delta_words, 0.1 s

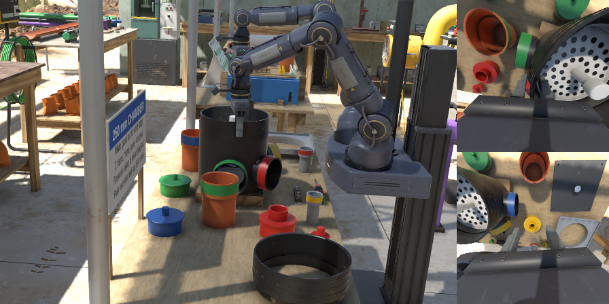R 58 360 2160, 0 100 0, -12 0 99, 54. L 57 490 1780, 1 100 0, -11 0 99, 25. Base. Camera 1420, 1 30 95, 100 -4 0

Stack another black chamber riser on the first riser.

R right 0 L up 18 near 1 open 16 B500500500
